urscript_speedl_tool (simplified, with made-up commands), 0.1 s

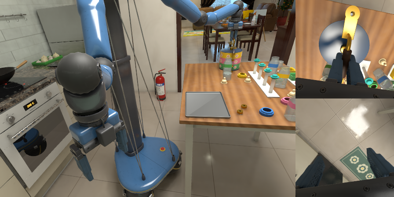R -134 319 293, 0 100 0, 67 0 74, 94. L 625 292 1350, 0 100 0, 97 0 -23, 15. Base. Camera 519, -5 48 88, 99 10 0

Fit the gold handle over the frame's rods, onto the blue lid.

right: speedl(in_tool([0.000, 0.000, 0.000, 0.00, 0.00, 0.00]), a=5)
right: rq_move(0)
left: speedl(in_tool([0.008, 0.000, 0.016, 0.00, 0.00, 0.00]), a=5)
left: rq_move(254)
set_base([0.000, 0.000, 0.00])
